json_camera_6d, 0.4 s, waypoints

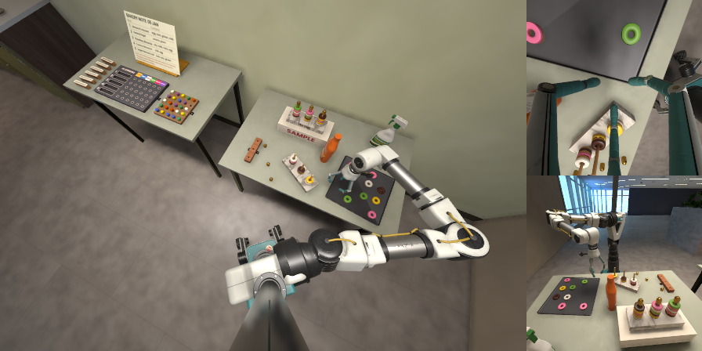R 413 43 974, 0 36 93, -72 65 -25, 58, tips 0 -35 199, 31 17 199, -31 17 199. Base. Camera 1038, -1 -37 -93
{"arm": {"position": [0.413, 0.043, 0.974], "rotation": [0.695, 0.670, -0.263, -0.719, 0.648, -0.251], "gripper": 0.058, "thumb": [0.000, -0.035, 0.199], "index": [0.031, 0.017, 0.199], "middle": [-0.031, 0.017, 0.199]}, "base": [0.000, 0.000, 0.000]}

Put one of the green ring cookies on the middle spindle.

{"arm": {"position": [0.492, 0.118, 1.005], "rotation": [0.728, 0.636, -0.256, -0.686, 0.679, -0.261], "gripper": 0.057, "thumb": [0.000, -0.035, 0.199], "index": [0.030, 0.018, 0.199], "middle": [-0.031, 0.017, 0.199]}, "base": [0.000, 0.000, 0.000]}
